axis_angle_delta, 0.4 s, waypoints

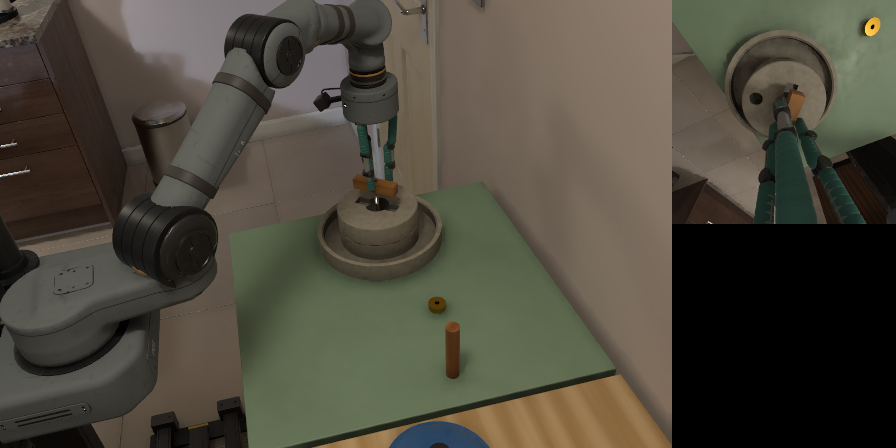R 564 332 931, 0 0 -100, 31 -95 0, 30. Camera 363 -666 1593, 9 80 -60, 97 -19 -11

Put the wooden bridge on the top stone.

position: 0.0 0.0 -0.6; rotation: 0.93 -0.02 0.36 0.3; gripper: 0.0
